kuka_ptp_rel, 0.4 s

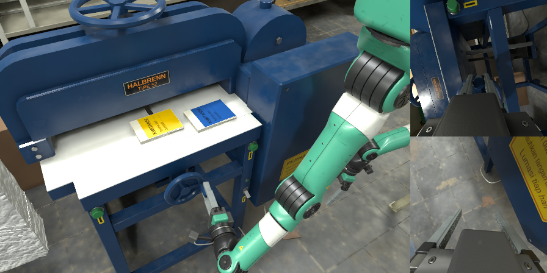R joints -60 -22 89 0 -49 6, 98 -31 411, 16 27 -95, 82 -58 -3, 80. L joints 85 19 36 -101 101 -44, 252 414 610, 94 -34 -3, 1 12 -99, 25. Torso joints 63. Base. Camera -209 749 1388, 58 -42 -70, -58 -81 0

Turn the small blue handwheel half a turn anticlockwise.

R: PTP_REL {A1 -0.16, A2 0.09, A3 -0.06, A4 -0.05, A5 -0.01, A6 0.19}
L: PTP_REL {A1 -0.05, A2 0.30, A3 -0.47, A4 8.02, A5 2.21, A6 35.85}
L: GRIP(18.8)
